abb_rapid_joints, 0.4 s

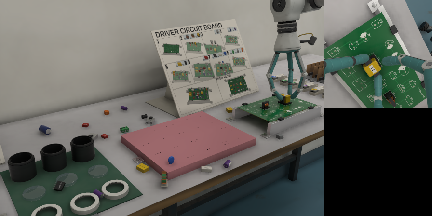R joints 76 105 -91 80 -82 85 61, 242 -680 66, -17 10 -98, -3 99 11, 30, tips 0 -25 199, 13 7 197, -21 13 200. Torso joints 347. Base. Camera 81 426 457, 46 -80 -38, -87 -50 0
MoveAbsJ [75.9,104.7,-91.3,79.6,-81.9,85.2,61.5], vmax, fine, tool0;
g_MoveTo 30.0;
Set_thumb [0.0,-24.8,199.0];
Set_index [12.8,7.3,196.8];
Set_middle [-21.2,12.7,199.6];
Set_torso [346.8];
Set_base [0.0,0.0,0.0];

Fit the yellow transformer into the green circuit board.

MoveAbsJ [75.8,104.8,-91.4,79.8,-81.9,85.0,61.5], vmax, fine, tool0;
g_MoveTo 37.8;
Set_thumb [0.0,-29.8,199.1];
Set_index [18.3,10.6,197.3];
Set_middle [-25.2,15.0,199.7];
Set_base [0.1,0.1,0.0];
